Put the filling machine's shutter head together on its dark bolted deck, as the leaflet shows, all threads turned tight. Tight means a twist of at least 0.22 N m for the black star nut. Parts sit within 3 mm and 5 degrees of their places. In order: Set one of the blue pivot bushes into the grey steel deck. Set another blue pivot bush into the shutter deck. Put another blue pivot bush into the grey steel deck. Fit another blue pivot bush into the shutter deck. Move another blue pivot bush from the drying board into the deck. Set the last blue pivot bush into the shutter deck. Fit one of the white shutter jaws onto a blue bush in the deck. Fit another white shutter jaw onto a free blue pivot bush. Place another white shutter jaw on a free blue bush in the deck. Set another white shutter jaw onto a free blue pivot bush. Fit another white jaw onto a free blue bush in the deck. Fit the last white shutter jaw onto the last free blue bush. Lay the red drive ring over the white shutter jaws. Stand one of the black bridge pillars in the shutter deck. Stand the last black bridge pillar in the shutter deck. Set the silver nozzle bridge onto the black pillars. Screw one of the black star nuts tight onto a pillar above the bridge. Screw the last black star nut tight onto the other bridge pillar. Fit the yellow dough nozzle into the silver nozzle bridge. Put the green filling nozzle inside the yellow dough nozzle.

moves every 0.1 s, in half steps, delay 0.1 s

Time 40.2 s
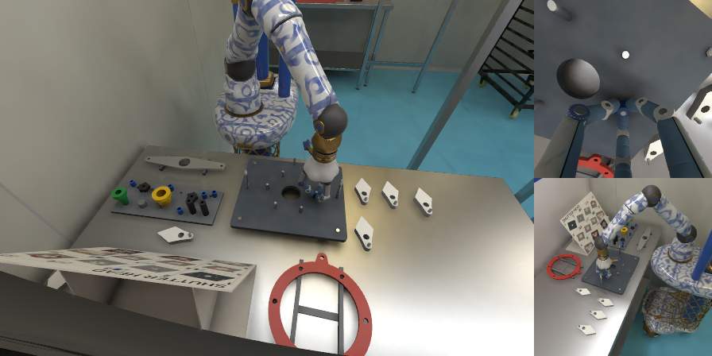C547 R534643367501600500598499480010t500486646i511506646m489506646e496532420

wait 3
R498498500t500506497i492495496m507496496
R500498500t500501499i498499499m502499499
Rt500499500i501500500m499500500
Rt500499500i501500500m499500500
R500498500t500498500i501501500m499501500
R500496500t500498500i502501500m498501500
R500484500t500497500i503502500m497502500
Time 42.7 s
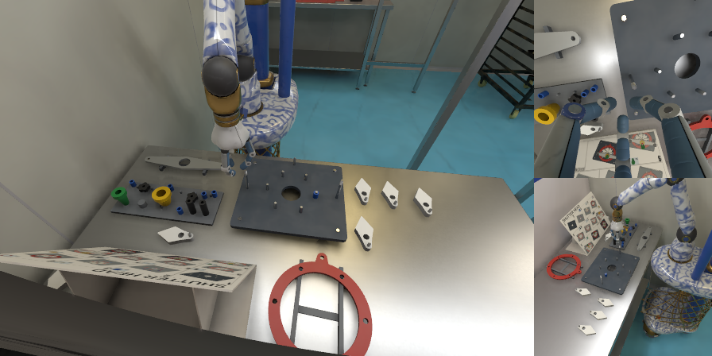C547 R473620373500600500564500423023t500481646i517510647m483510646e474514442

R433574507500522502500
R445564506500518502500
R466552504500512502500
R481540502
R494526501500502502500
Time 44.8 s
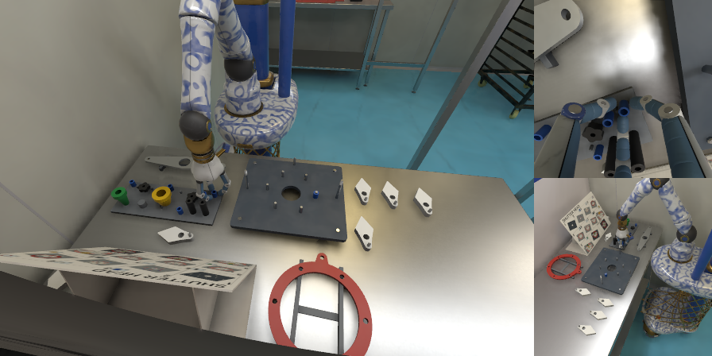C547 R455649375499600500548500412023t500481646i517510647m483510646e466524426

Rt500504500i496497500m504498500
Rt500499500i499499499m501500500
Rt500503499i495497497m505498498
Rt500508497i490494495m510494495
Rt500512495i485492492m514492492
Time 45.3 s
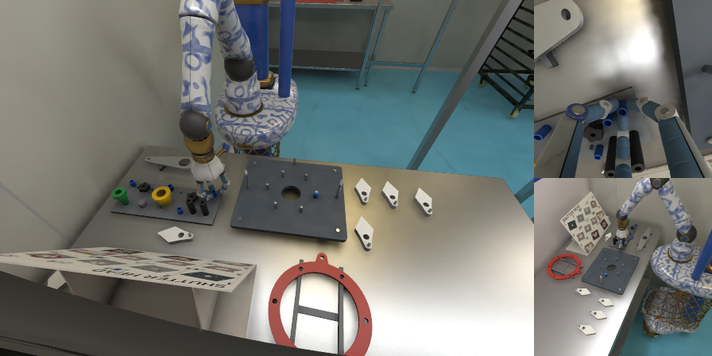C547 R455649375499600500548500412013t500485646i512507645m487508646e466524426

hold
R500492500i487493493
R500476500
R506456501
R518440502
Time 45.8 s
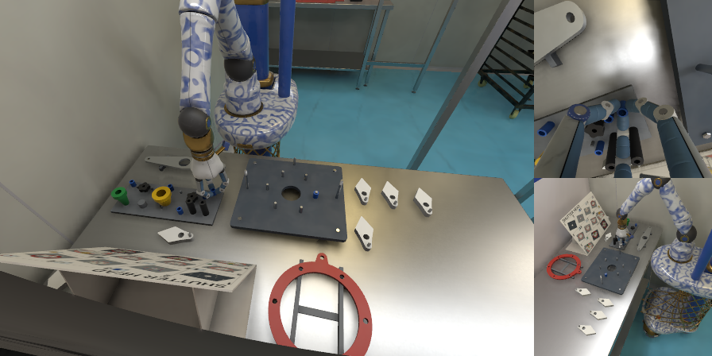C547 R455646375499600500548500412010t500487646i511506645m488507645e467523428

R536426504
R554416507
R564412509
R570414508
R580432511500498500500
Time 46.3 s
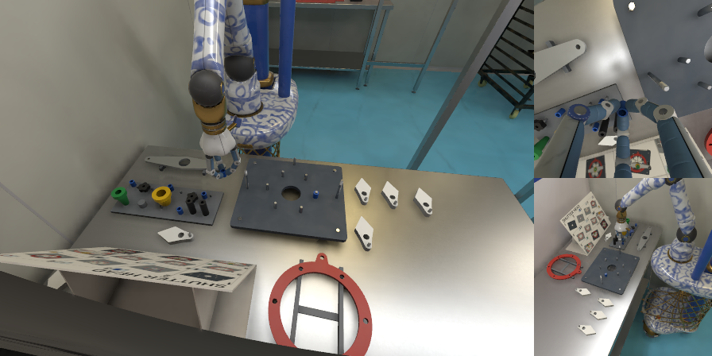C547 R467625377499600499548500412010t500487646i511506645m488507645e472515441

R596458512
R604488514
R608512513
R607528515502498499500
R607534515
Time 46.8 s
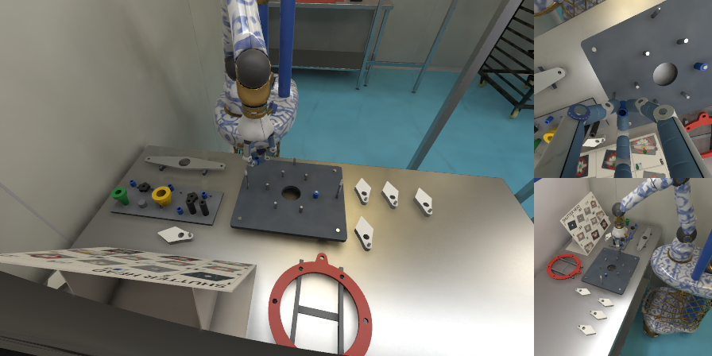C547 R493619380499600499549500413010t500487646i511506645m488507645e479512448

R605534515
R606532513
R600530513
R586528512
R564528509499498498500
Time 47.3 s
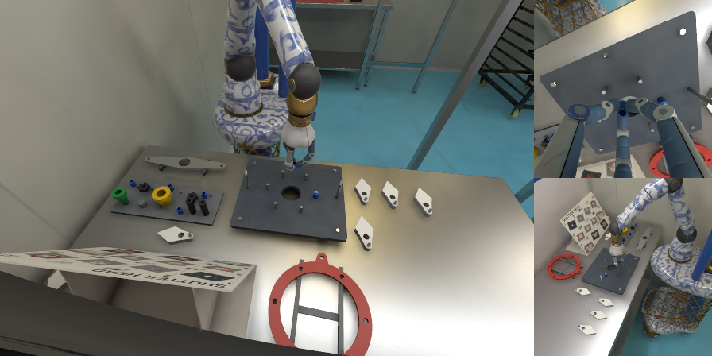C547 R520628383499600500549501413010t500487646i511506645m488507645e488516441

R538528505
R518524502
R506516501
R502510500
R500506500
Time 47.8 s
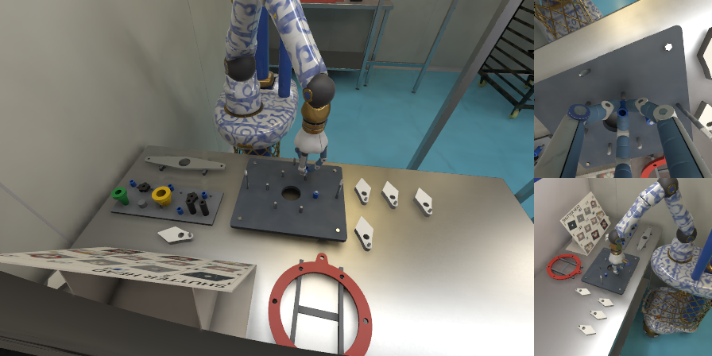C547 R528634384500600500550500413010t500487646i511506645m488507645e493519436

hold
hold
hold
R500500500502500500500
R502502500506500501500
R502506500
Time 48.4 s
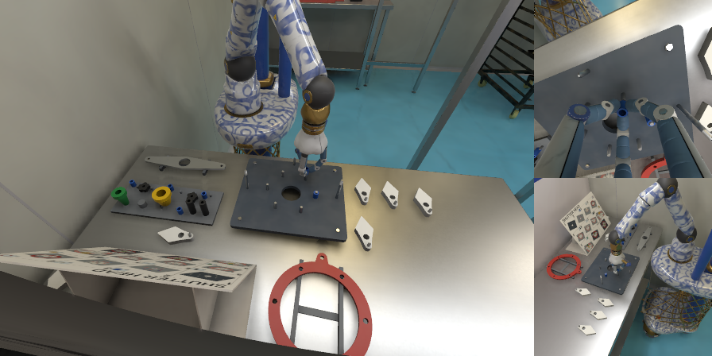C547 R528635384500600500550500413010t500487646i511506645m488507645e494520436

R502510500i487492492m513494493
R500510500
R500512500
R500512500
R500510500
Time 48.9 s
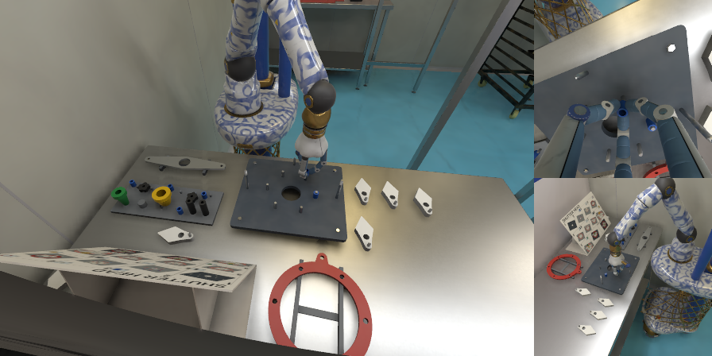C547 R528637384499600502550502413010t500487646i511506645m488507645e494521434

R500510500
R500512500
R500512500
R500512500
R500512500
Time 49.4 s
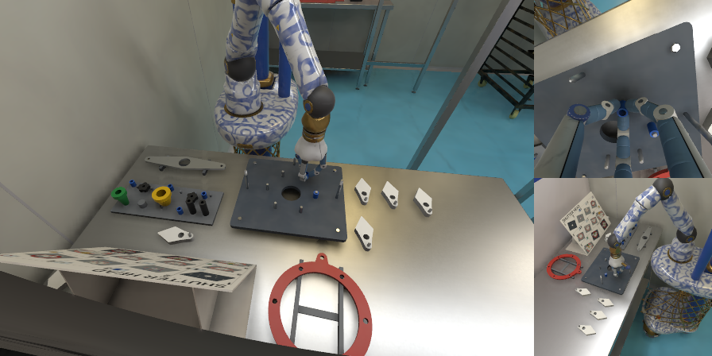C547 R528640384499600502550502413010t500487646i511506645m488507645e495522432

R500510500
R498510500
R498510500
hold
R500498500
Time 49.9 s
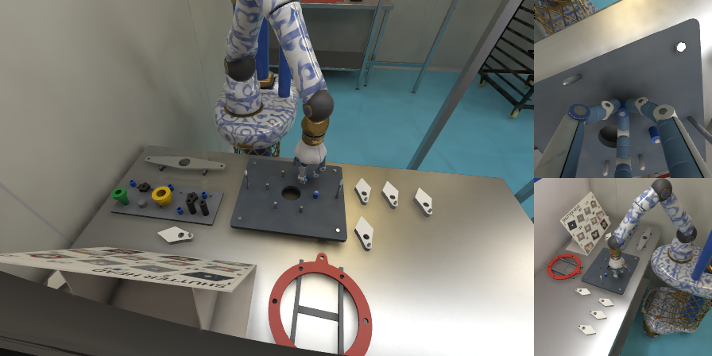C547 R528643384499600502550502413010t500487646i511506645m489507645e496523431

hold
hold
Ri486493492m511493494
hold
hold
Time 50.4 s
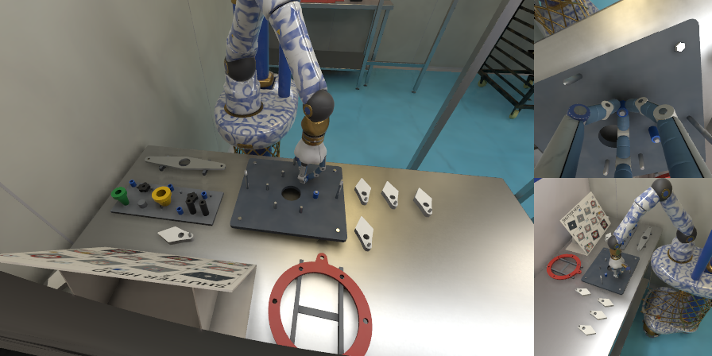C547 R528643384499600502550502413010t500487646i511506645m488507645e496523431

Rt500505498i492496496m507497497
Rt500501500i499499500m501500500
R500498500t500499500i501500500m500501500
Rt500499500i501501500m499501500
Rt500498499i501501499m498501499
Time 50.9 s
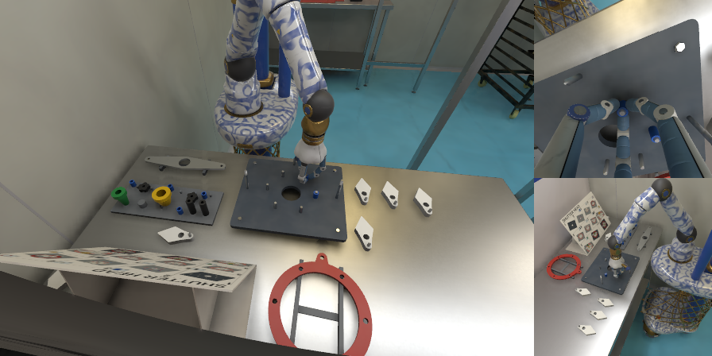C547 R528642384499600502550502413013t500485646i512507646m487508646e496523431

R500496500t500497499i502501499
R498484500m498501500
R494468499t500498501i503502501
R475456494500506500500i503502501m498501501
R449452488500512500500t500499501
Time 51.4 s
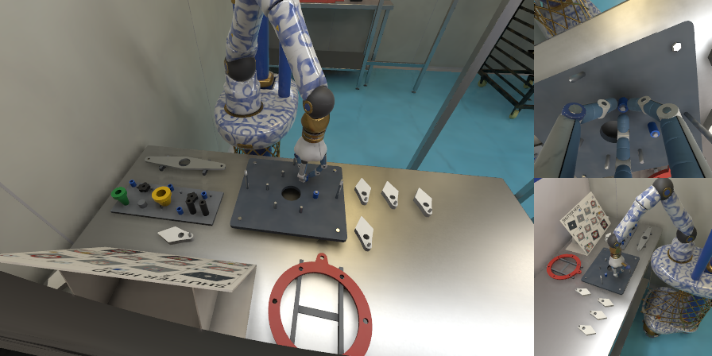C547 R528639384499600502550502413019t500482646i514508645m485509645e495522433

R421452479500516500500
R401454475500520500500t500499500
R392456470500524502500
R390458470500524502500
R390458470500522502500
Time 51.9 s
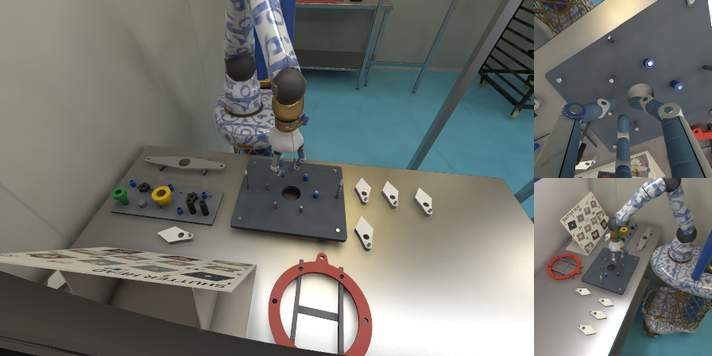C547 R507627379500600502536502407022t500481646i517509646m484510646e485516440

R390462472500522500500
R388480471500524500500
R388500471500524502500
R388520469498524501500
R388530469498524501500
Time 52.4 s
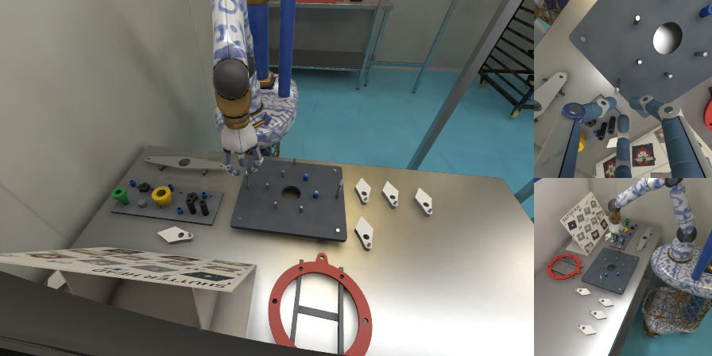C547 R478620372500600502515502401022t500480646i517509646m484510646e476515440

R388536471500524502500
R390536472500524502500
R390536472498524501500
R391536472498524500500
R405538475498520500500
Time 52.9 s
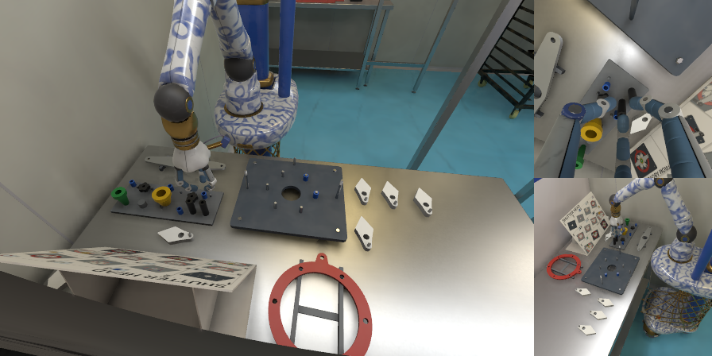C547 R448629364500600501493501400022t500480646i517509646m484510646e467522429

R425540480498516501500
R453538489498510501500
R477536494
R492526498
R499516498500500502500
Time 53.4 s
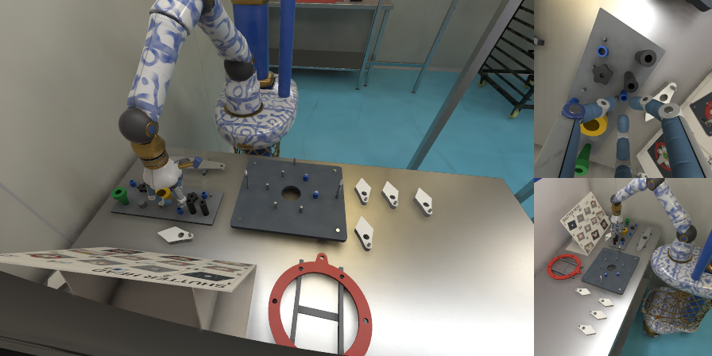C547 R431639360501600500481500402022t500480646i517509646m484510646e459530421

hold
hold
hold
R502514500
R502530500
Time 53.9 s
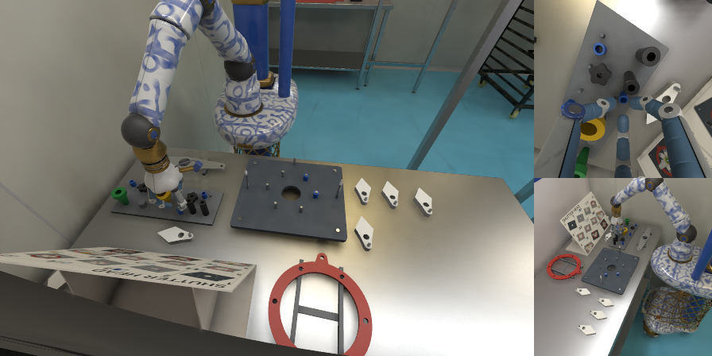C547 R431641360500600500481500402022t500480646i517509646m484510646e458531420

R502534499
R502528500
R500520500
R500512502
R500506500
